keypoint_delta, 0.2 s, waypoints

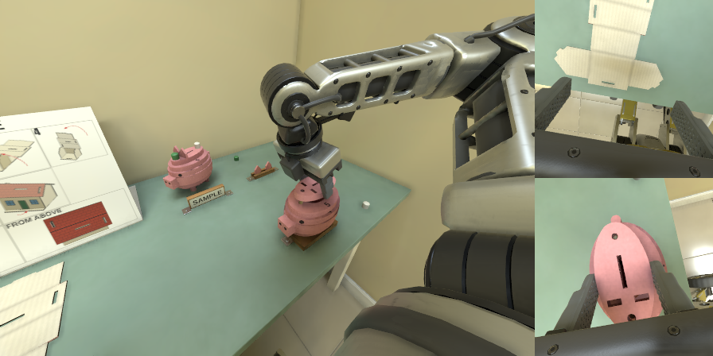R 101 229 305, 36 89 29, 59 2 -81, 57. L -334 126 21, 0 100 0, 82 0 57, 110. Base. Head -35 35. Camera 369, 0 57 82, 100 0 0

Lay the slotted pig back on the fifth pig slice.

R498510498506496500501496507 L500500500 B500500500 E501500
